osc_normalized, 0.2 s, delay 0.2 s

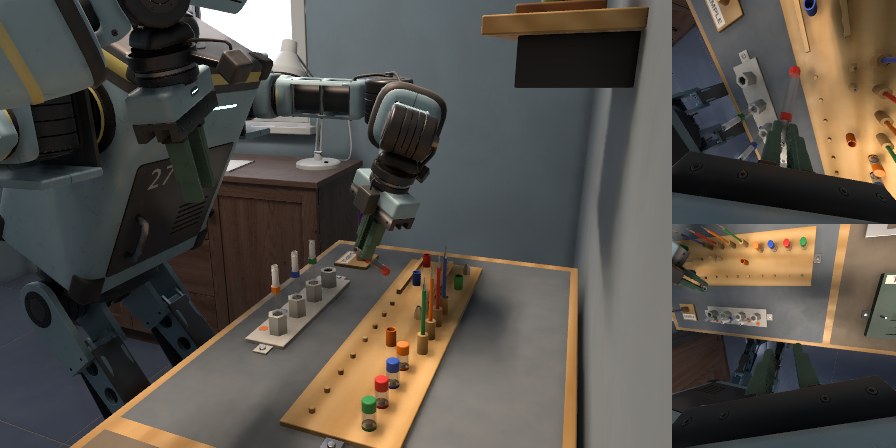R 357 -278 282, 0 25 -97, 24 -94 -24, 26. L 449 12 116, -36 6 -93, 79 -51 -34, 9. Base. Camera 742 -757 414, -39 87 -30, 92 40 -2

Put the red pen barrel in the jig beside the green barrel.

[0.000, 0.000, 0.000, 0.000, 0.000, 0.000, 0.53, -0.122, 0.102, 0.073, -0.365, 0.185, -0.119, 1.00, 0.000, 0.000, 0.000]
